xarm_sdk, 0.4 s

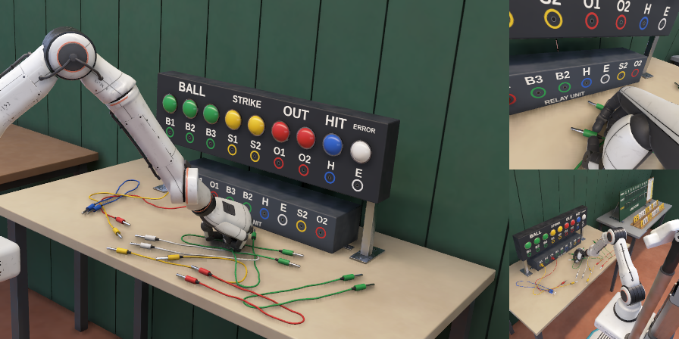R 726 -243 -4, 34 39 -86, 75 -66 0, 0, tips 25 52 152, 26 83 155, 9 61 101, -14 57 91, -30 56 82. Base. Camera -638 -1308 755, 77 56 -30, 60 -80 7
arm.set_servo_cartesian([726.0, -242.7, -3.6, -179.9, -31.0, 48.4])
arm.set_gripper_position(0)
arm.move_thumb(25.5, 51.7, 152.3)
arm.move_index(25.8, 82.8, 154.5)
arm.move_middle(9.2, 60.9, 101.1)
arm.move_ring(-13.6, 56.8, 90.7)
arm.move_little(-29.9, 56.2, 81.9)
base.move(0.0, 0.0, 0.0)

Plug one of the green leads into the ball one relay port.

arm.set_servo_cartesian([724.3, -241.3, -7.1, -179.6, -30.9, 48.4])
arm.set_gripper_position(63)
arm.move_thumb(23.5, 44.3, 156.3)
arm.move_index(24.9, 88.2, 158.5)
arm.move_middle(9.2, 62.1, 105.3)
arm.move_ring(-13.7, 56.8, 93.6)
arm.move_little(-30.1, 54.9, 84.8)
base.move(0.0, 0.1, 0.0)
